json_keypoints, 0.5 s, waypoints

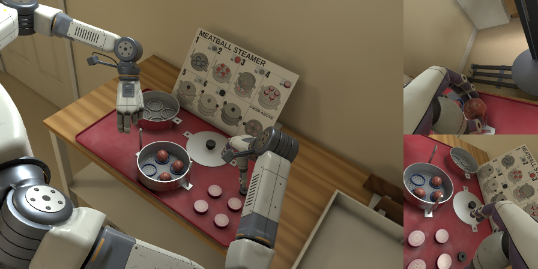R 569 -219 208, 0 0 -100, 37 93 0, 96, tips 15 -12 123, 23 106 124, 6 106 125, -10 40 66, -21 39 60. L 445 124 161, 0 1 -100, 55 83 0, 28, tips 15 -25 125, 24 -68 125, 6 -68 125, -10 -41 64, -22 -39 58. Base. Camera 26 -568 952, 53 47 -71, 75 -65 12
{"right": {"points": [568.9, -219.5, 328.2, 547.7, -273.1, 208.0, 590.8, -165.4, 208.4], "thumb": [15.1, -12.3, 123.0], "index": [23.2, 105.5, 124.3], "middle": [6.1, 106.3, 125.3], "ring": [-10.0, 40.0, 66.4], "little": [-21.3, 38.7, 59.9]}, "left": {"points": [445.3, 123.5, 280.8, 458.2, 144.4, 160.9, 431.6, 104.1, 160.8], "thumb": [14.8, -24.6, 124.6], "index": [24.2, -67.9, 125.2], "middle": [6.2, -67.9, 125.4], "ring": [-9.7, -40.7, 64.2], "little": [-21.7, -39.0, 58.1]}, "base": [0.0, 0.0, 0.000]}

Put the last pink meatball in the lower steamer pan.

{"right": {"points": [568.9, -219.7, 328.5, 547.7, -273.1, 208.2, 590.9, -165.5, 208.7], "thumb": [14.9, -12.0, 123.1], "index": [22.6, 105.6, 124.2], "middle": [6.2, 106.3, 125.3], "ring": [-10.0, 40.0, 66.3], "little": [-21.9, 38.6, 60.7]}, "left": {"points": [473.0, 34.3, 242.2, 483.4, 54.7, 122.2, 463.0, 14.5, 122.1], "thumb": [15.0, -27.1, 124.2], "index": [23.9, -66.4, 124.8], "middle": [6.1, -66.0, 124.5], "ring": [-9.7, -40.8, 64.8], "little": [-21.0, -39.5, 57.6]}, "base": [0.0, 0.1, 0.000]}
